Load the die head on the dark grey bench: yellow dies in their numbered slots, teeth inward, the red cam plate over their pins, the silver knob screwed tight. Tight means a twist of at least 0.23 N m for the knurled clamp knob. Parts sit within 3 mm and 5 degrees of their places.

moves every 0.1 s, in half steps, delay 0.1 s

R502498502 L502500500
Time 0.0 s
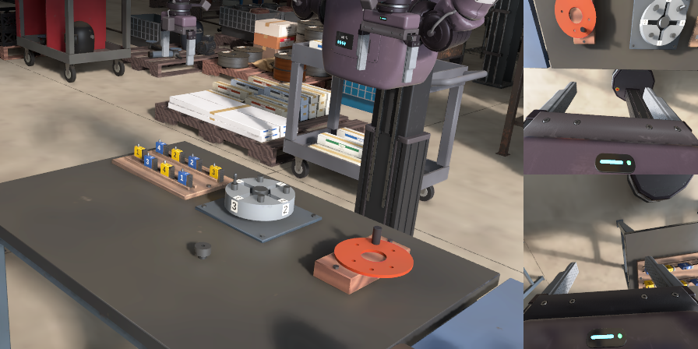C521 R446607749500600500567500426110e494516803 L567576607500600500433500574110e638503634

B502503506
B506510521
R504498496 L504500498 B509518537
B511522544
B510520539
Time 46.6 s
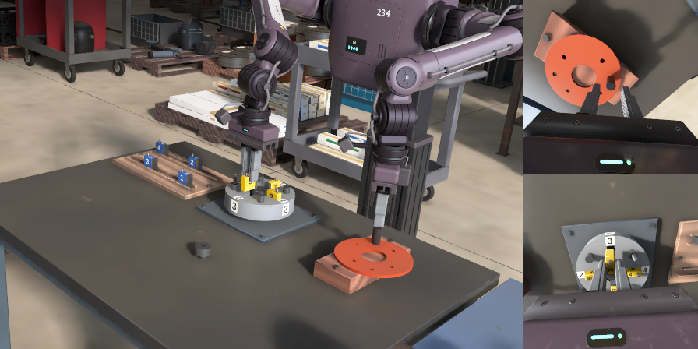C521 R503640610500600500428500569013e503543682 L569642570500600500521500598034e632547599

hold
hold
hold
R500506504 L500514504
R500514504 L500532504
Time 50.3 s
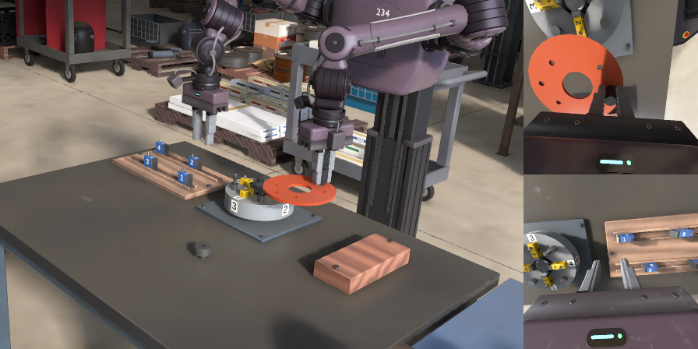C521 R470630646500600500428500569032e475532719 L537633603501600500589499545016e605538603

R439494572 L442496562500546502500e434494527
R446502562 L454500548500544504500e448498522
R460512548 L468506534500540504500e460502518
R478514530 L484508520500528504500e474504512
R494506512 L496502508500512504500
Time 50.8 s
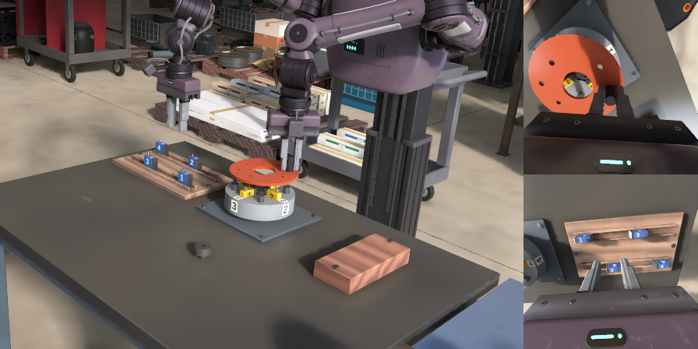C521 R455631663500600500428500569032e470535732 L523635618501600500600499504016e592537609

hold
hold
hold
hold
L502494502498500504500
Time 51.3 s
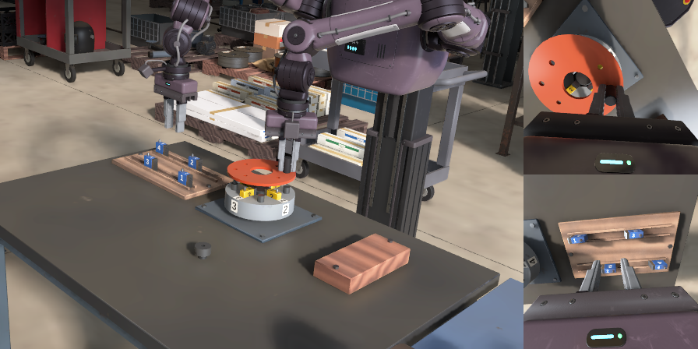C521 R455632663500600500428500569032e470535732 L523636618501600500600499502016e592537609

R504498500 L504494500
R506496498
hold
hold
R504498502
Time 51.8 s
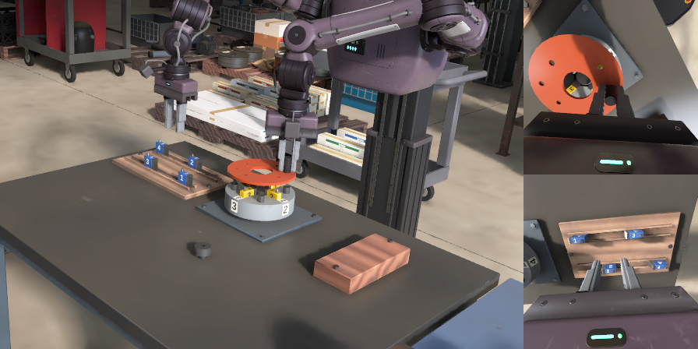C521 R455631663500600500428500569032e470535732 L523636618500600500600500502016e592537609

hold
L502498500
L504504500
L504506502
L502506502
L502508502
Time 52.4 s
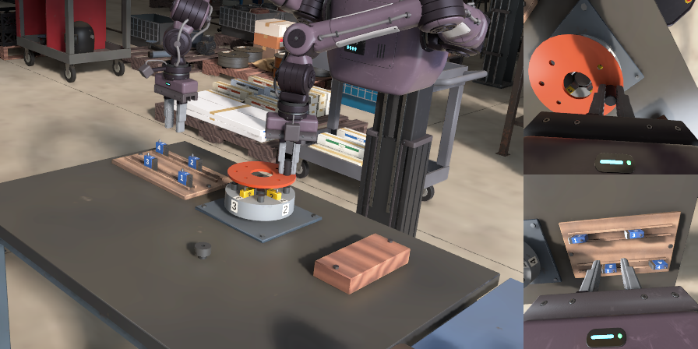C521 R455631663500600500428500569032e470535732 L523638618500600500600500502016e592538609

L502510500
L502510500
L504510502
L504508502
L502504500
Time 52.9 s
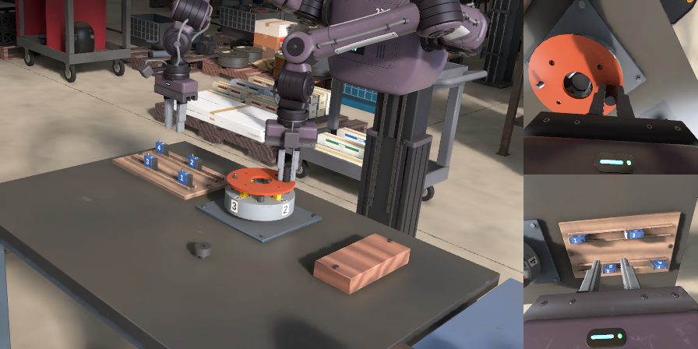C521 R455631663500600500428500569032e470535732 L523642618500600500600500502016e591541608

L502502500
hold
L502498502
hold
hold
L502500500500500500516
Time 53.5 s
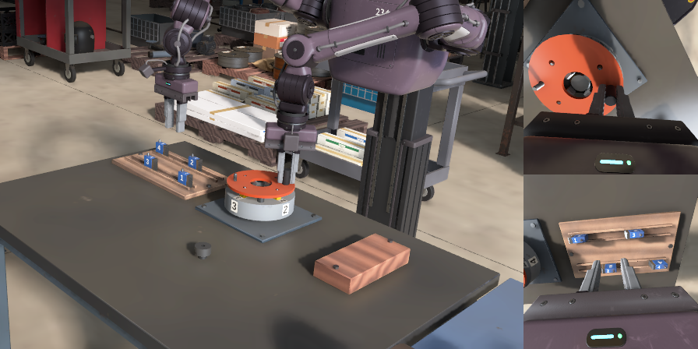C521 R455631663500600500428500569032e470535732 L523643618500600500600500502016e591541608

hold
hold
hold
hold
hold
L504486500
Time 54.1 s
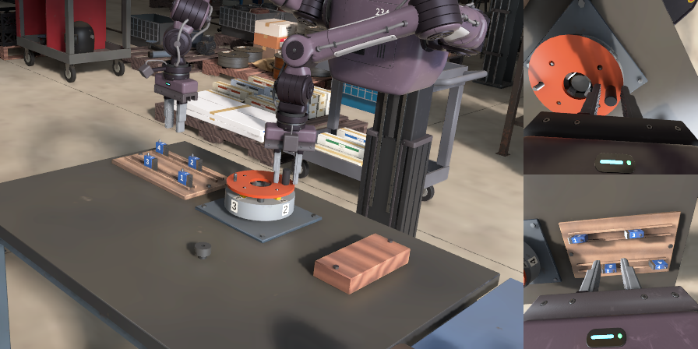C521 R455631663500600500428500569032e470535732 L523643618500600500600500502032e591542608

L504456500
L504434502
L504434502
L504450500
L502476500
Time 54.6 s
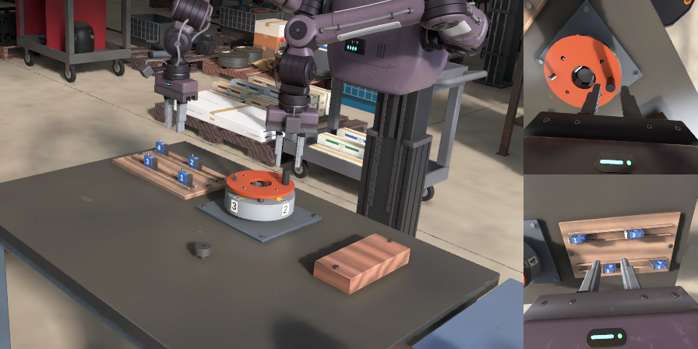C521 R455631663500600500428500569032e470535732 L523630618500600500600500502032e594535609

hold
hold
L504500502
B502500499
B508499495
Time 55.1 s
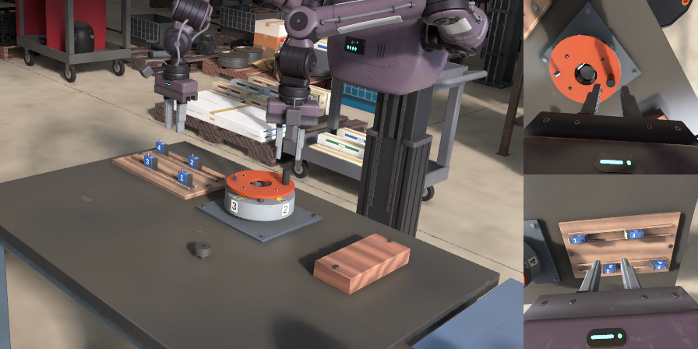C521 R455631663500600500428500569032e470535732 L523628618500600500600500502032e593534609

B517497488
B526496482
B533495477
B538494474
B540493472
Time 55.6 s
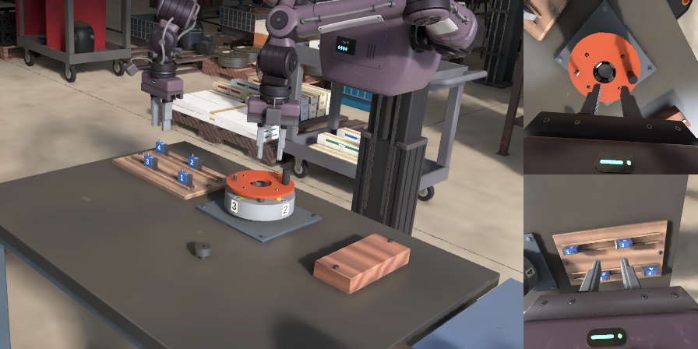C521 R441632663500600500432500574032e460535730 L507629614500600500600500496032e573535600

R504496504 B539493473
L506494504 B536494475
B531495478
B524496483
B516498489
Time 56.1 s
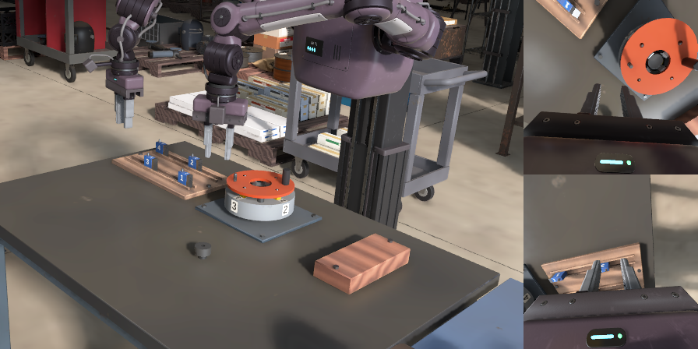C521 R420632666500600500440500580032e446535732 L481628610500600500599500486032e548534590

hold
hold
hold
hold
hold
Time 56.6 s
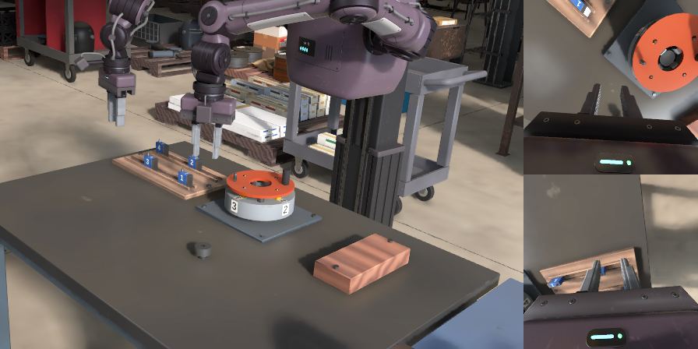C521 R419631667500600500441500581032e445535732 L479628610499600500599501485032e546534589

hold
hold
hold
hold
hold
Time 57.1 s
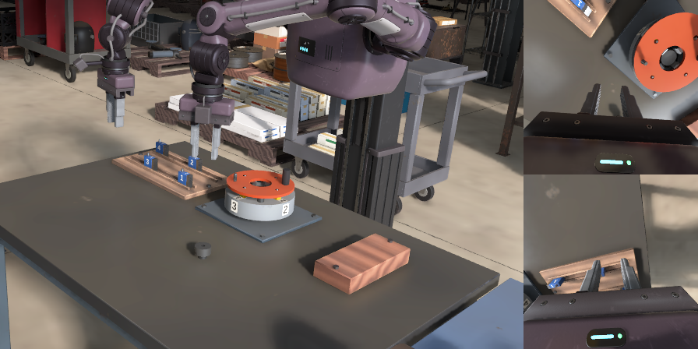C521 R418632666500600500441500581032e445535731 L478628610500600500599500485032e546534589

L506510470500490500520
L507522436500478500500
L511526418500474500500
L513528412500474500500
L513530410500474502500
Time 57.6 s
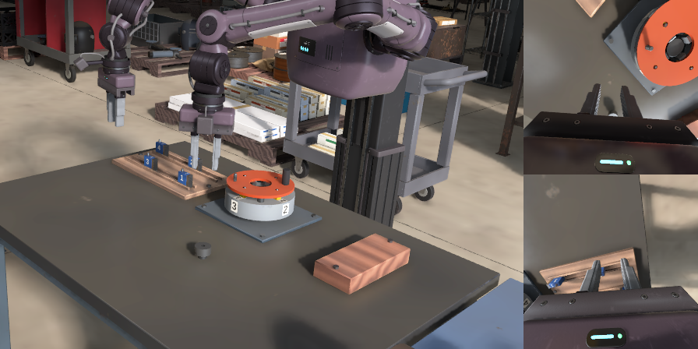C521 R418632666500600500441500581032e445535731 L479633596500600500600500501033e549539585

L513530412500474502500
L513528410500474500500
L511530412500476500500
L511534418498476500500
L509540430498474500500
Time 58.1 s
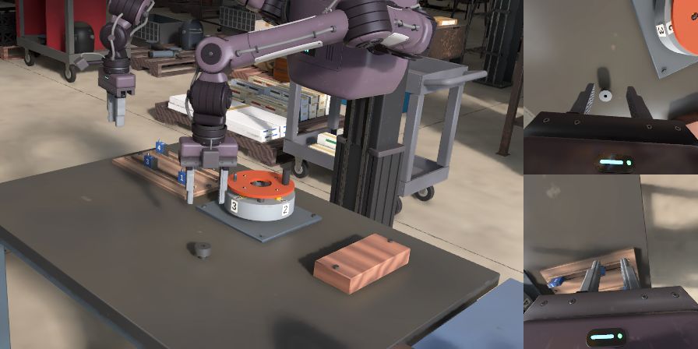C521 R418631666500600500441500581032e445535731 L482642570500600500597500525052e551547582

L508546452500474500500e480534506
L506546476500476500500
L502528492498486502500
L502508500
L504498502
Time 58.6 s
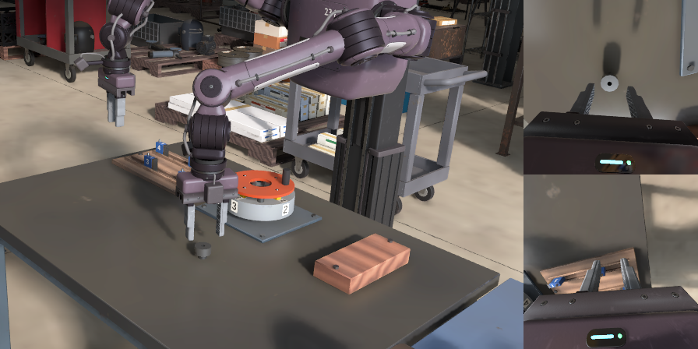C521 R418631666500600500441500581032e445535732 L482652561500600500590500543052e549553582

hold
L502500502500498500500
L502508502500484500500
L500516502500470500500
L500524502500468500500
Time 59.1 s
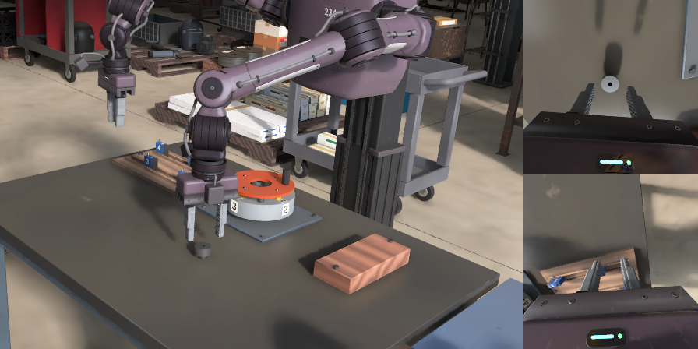C521 R418631666500600500441500581032e445535731 L482654561500600500586500551052e549555582

L500530504500472500500
L502532502500484500500
L504530502
L504518502
L504504502500500500500
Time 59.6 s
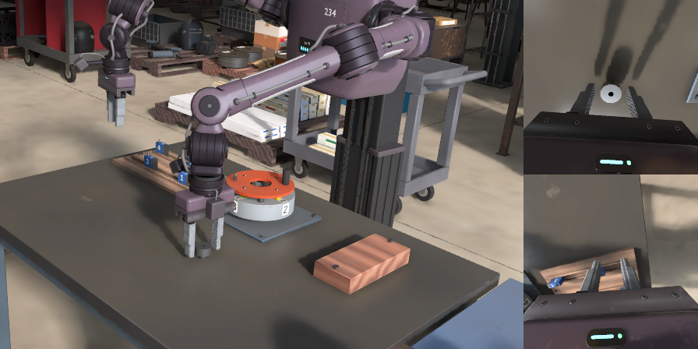C521 R418631666500600500441500581032e445535731 L482662561500600500577500564052e547560583

hold
hold
L502498502500500500460
L502498502500500500460
L504498502500500500460
hold
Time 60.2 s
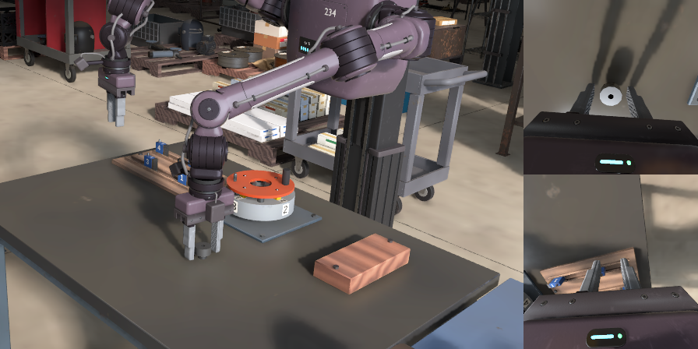C521 R418631666500600500441500581032e445535731 L482662561500600500577500564048e547561584

L504498500500500500460
hold
L502494502
L502468502
L504436502500496500500
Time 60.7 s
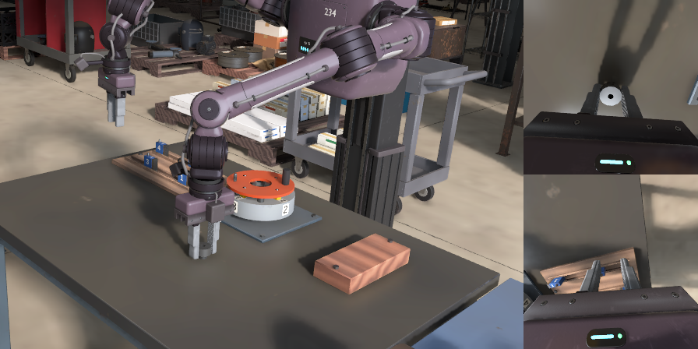C521 R418631666500600500441500581032e445535731 L482661561501600500577500564032e547559583

L504412502500478500500
L506404510500460500500
L510412536500452500500e520456494
L517428564500450500500e522450496
L523452586500448500500e522454498
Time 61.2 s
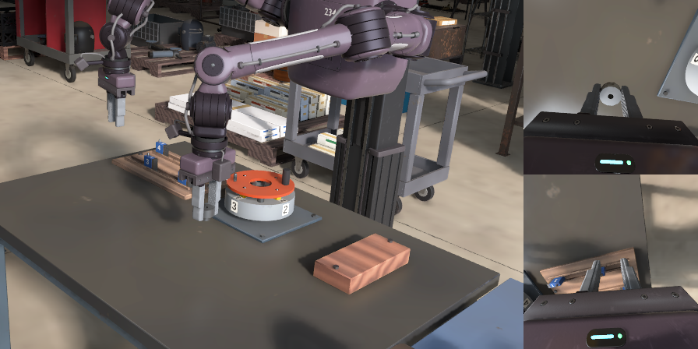C521 R418631666500600500441500581032e445535731 L483638566500600500554501584032e555546580

L527476600502448500500e518464500
L527490604502450500500e510482500
L527496604502450500500e504494500
L525498604502448500500e494490506
L525500602502448500500e486494508
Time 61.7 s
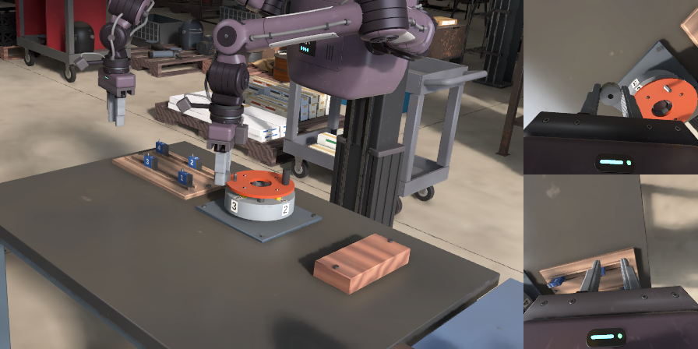C521 R418631666500600500441500581032e445535731 L490633594500600500507500600032e559539580

L523502594500448500500e482506506
L521504582500450500500e480502508
L516512560502454500500e478498512
L510516540502460500500e482504508
L506512520502476500500
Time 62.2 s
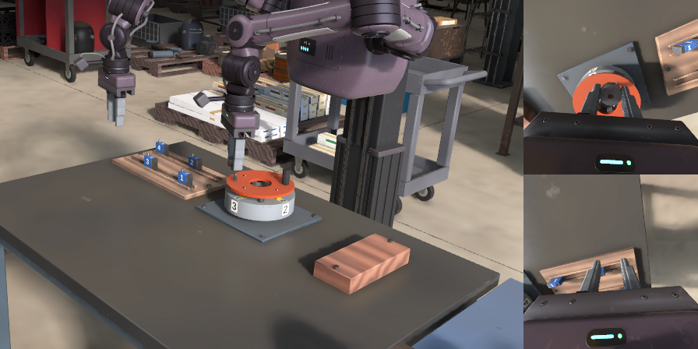C521 R418631666500600500441500581032e445535731 L494635616500600500462500592032e554539582

L504504506
hold
hold
L502500500
L500504498
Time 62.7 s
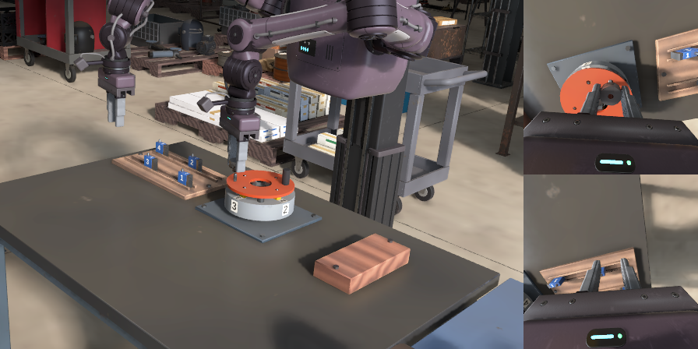C521 R418631666500600500441500581032e445535731 L495636617500600500456500590032e554540582

L500506498
L502506500
L504508500
L504508500
hold
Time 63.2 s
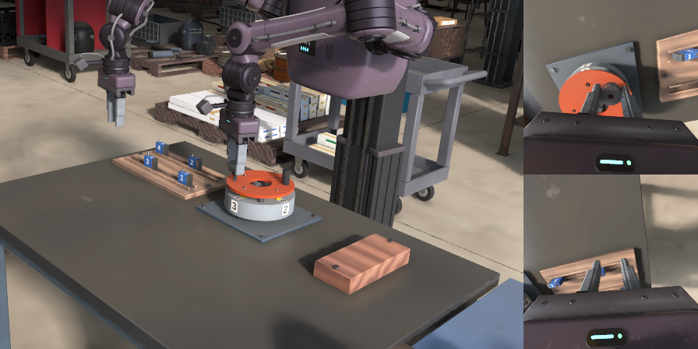C521 R418631666500600500441500581032e445535731 L495639617500600500456500590032e554541582

hold
hold
L502504500
L502512500
L504512502
L504506500
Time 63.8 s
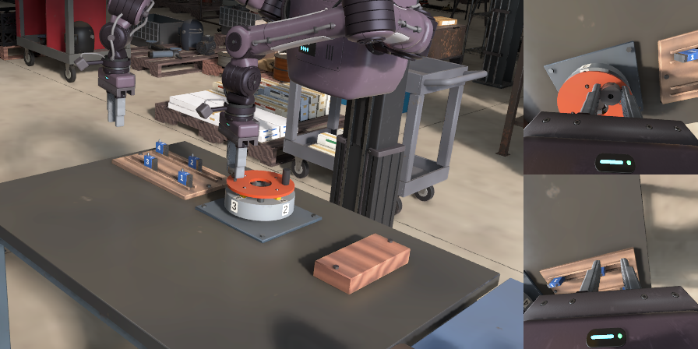C521 R418631666500600500441500581032e445535731 L495641617500600500456500590032e553543582

L502502500
L502500502498508500500
L502500502498544500500
L502500502500584500500e492482510
L502500502500602500500
